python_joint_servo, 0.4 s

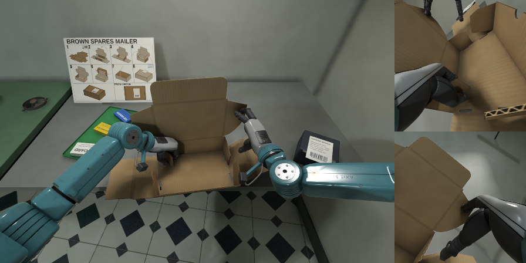R joints 74 45 -106 108 -35 -59 120, 581 -138 946, 71 22 -67, 67 7 74, 96, tips 15 -14 122, 21 108 123, 4 108 125. L joints 44 19 -40 76 52 -61 -28, 559 98 817, 4 -1 -100, -58 82 -3, 0, tips 16 -37 124, 20 -52 124, 5 -50 123. Torso joints 320. Base. Head 0 45. Camera 143 0 1379, 71 0 -70, 0 -100 0
right.servo_j([1.289, 0.779, -1.844, 1.887, -0.618, -1.034, 2.092])
right.gripper.move(0.096)
right.move_thumb(0.015, -0.014, 0.122)
right.move_index(0.021, 0.108, 0.123)
right.move_middle(0.004, 0.108, 0.125)
left.servo_j([0.772, 0.332, -0.696, 1.320, 0.911, -1.057, -0.488])
left.gripper.move(0.000)
left.move_thumb(0.016, -0.037, 0.124)
left.move_index(0.020, -0.052, 0.124)
left.move_middle(0.005, -0.050, 0.123)
torso.move(0.320)
base.move(0.000, 0.000, 0.000)
head.move(-0.002, 0.780)

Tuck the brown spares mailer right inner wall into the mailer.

right.servo_j([1.283, 0.634, -1.788, 1.738, -0.517, -1.095, 2.045])
right.move_index(0.022, 0.109, 0.122)
right.move_middle(0.004, 0.108, 0.124)
left.servo_j([0.766, 0.326, -0.698, 1.295, 0.916, -1.038, -0.509])
left.move_thumb(0.017, -0.050, 0.119)
left.move_index(0.020, -0.046, 0.122)
left.move_middle(0.004, -0.049, 0.123)
torso.move(0.319)
head.move(0.000, 0.780)
